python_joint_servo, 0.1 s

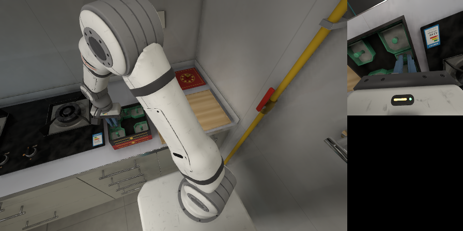R joints -33 28 113 0 39 48, 468 260 82, 0 0 -100, 26 97 0, 11. Torso joints 485. Base. Camera -6 126 688, 57 -19 -80, -32 -95 0
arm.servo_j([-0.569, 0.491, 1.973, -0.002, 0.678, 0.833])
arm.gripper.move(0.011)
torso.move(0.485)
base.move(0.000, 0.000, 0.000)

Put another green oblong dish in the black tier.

arm.servo_j([-0.566, 0.489, 1.978, 0.006, 0.669, 0.832])
arm.gripper.move(0.021)
